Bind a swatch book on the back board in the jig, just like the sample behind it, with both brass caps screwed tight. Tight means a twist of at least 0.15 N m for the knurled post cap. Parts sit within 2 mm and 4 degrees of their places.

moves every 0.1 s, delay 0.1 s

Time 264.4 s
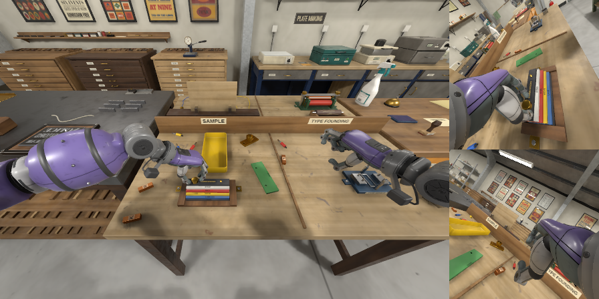C542 R576578333474579556467439572028t516517607i516576608m506543574r490540566e624548221 L474605329500600500412500452030t516476624i524431625m506431625r490460564e393553273 E500542

L501503500i500504500m500505500
L500502500t500495500i500504500m500505500
Lt500499499m500505500
Li500504500m500502500
Li500504500m500500499
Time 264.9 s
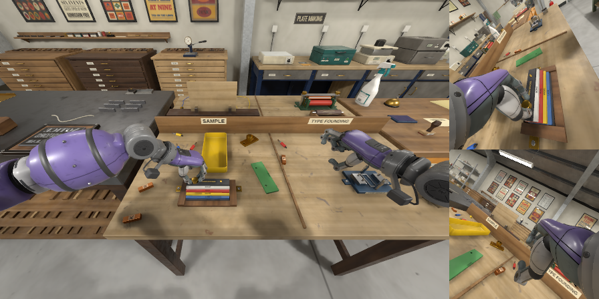C542 R576578333474579556467439572028t516517607i516576608m506543574r490540566e624548221 L474605329500600500412500452018t515472625i524438625m506438626r490460566e394553273 E500542

Lt500499500i500501500m500501499
Lt501486497i499504498m500507497r500500499
Lt503472491i498511496m499514495r500500497
Lt505463483i497517493m499518491
Lt504465484m499518491r500500497
Lt503467485r500500497
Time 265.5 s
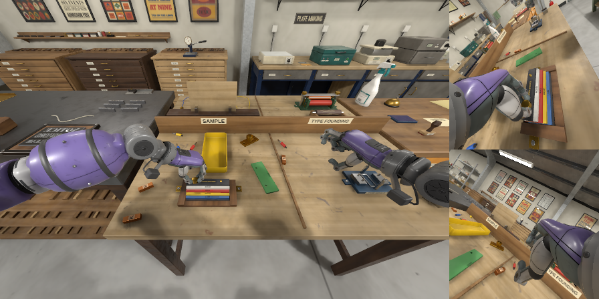C542 R576578333474579556467439572028t516517607i516576608m506543574r490540566e624548221 L474606329500600500412500452014t516469624i524441625m507440625r490460563e394553273 E500542

Lt503467485m498519491
Lt503465484i496517493r500499497
L500500500500503500500
L500500501500509500500t503468486m505514493r500499497
L501500501500514500500t502472488i496516493m505512494
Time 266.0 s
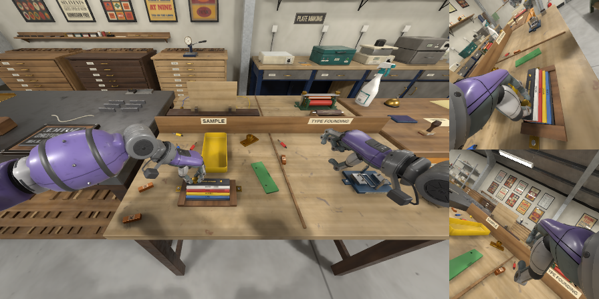C542 R576578333474579556467439572028t516517607i516576608m506543574r490540566e624548221 L474606329500600500410500455010t516468624i524440625m500444624r490459559e394553273 E500542

L501501500500515500500t500475490i497515494m504511495r500499498
L501501499500512500500t500473488i496518493
L501501499500507500500t500469486i496520492m501512493r500499499
Lt500466484i496522491m501514492r500499499
hold
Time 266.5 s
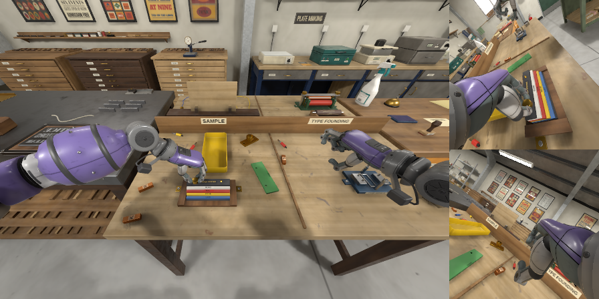C542 R576578333474579556467439572028t516517607i516576608m506543574r490540566e624548221 L474606329501600500403501474012t517468624i524438625m505443625r490458556e395554275 E500542

hold
L501501497499506500500
L501501497499513500500
L500501497499515501500
L500501497499514501500
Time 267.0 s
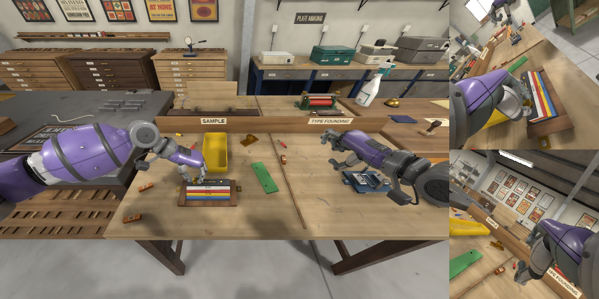C542 R576578333474579556467439572028t516517607i516576608m506543574r490540566e624547221 L474606329501600501401501485012t516468624i527440625m507442625r490457556e397554276 E500542

L500501497499509500500
hold
hold
L500500498499492501500t501474489i494516493m499511494e495495497
L500500498499484501500t500491497i498505498m500504498
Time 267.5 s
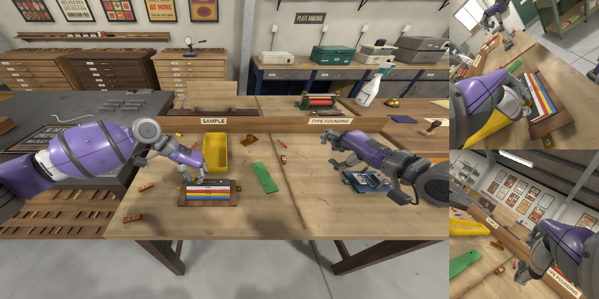C542 R576578333474579556467439572028t516517607i516576608m506543574r490540566e624548221 L474606329501600500400501494012t515468624i527440625m507442625r490457556e398555278 E500542

L500499498500480501500t501500500i500499500m500499500
L500499499500480500500t502501500i501498500
L500498500500480500500t502501500i501497500m500499500
L500498500500481500500t502502500i500497500m500499499
L500499500500488500500t502504500i500495500m500494499r500501502
